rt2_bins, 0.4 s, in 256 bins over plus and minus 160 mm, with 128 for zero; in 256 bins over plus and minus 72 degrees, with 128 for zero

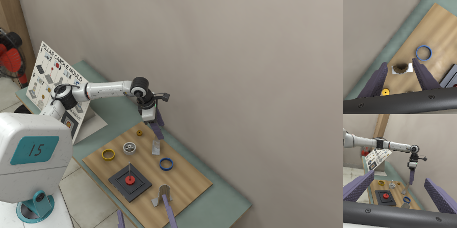R 345 -122 329, 24 97 -10, 95 -21 24, 128. L 608 258 141, 30 -16 -94, -49 -87 -1, 64. Camera 126 -575 1291, 36 57 -74, 88 -47 6

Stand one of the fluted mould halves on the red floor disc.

0 128 128 128 128 128 128 0 128 128 102 128 128 128 128
